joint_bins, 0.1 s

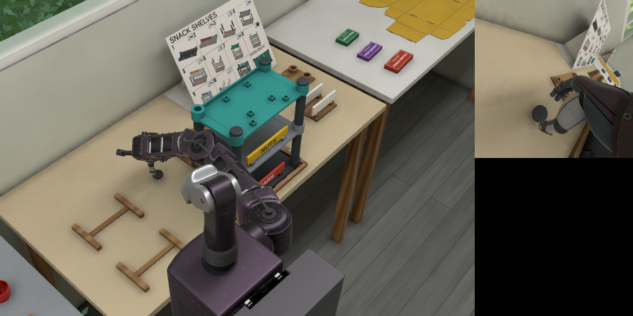R joints 85 23 -127 45 72 -58 99, 654 -305 57, 1 -2 -100, 52 -86 2, 49, tips 12 8 104, 20 70 106, 6 70 105, -8 34 56, -18 33 50. Torso joints 686. Base. Camera -429 447 1405, 49 -50 -71, -71 -70 1

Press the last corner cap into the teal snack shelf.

128 128 128 128 128 128 128 157 128 128 128 128 128 128 128 128 128 128 128 128 128 128 128 128 128 128 128
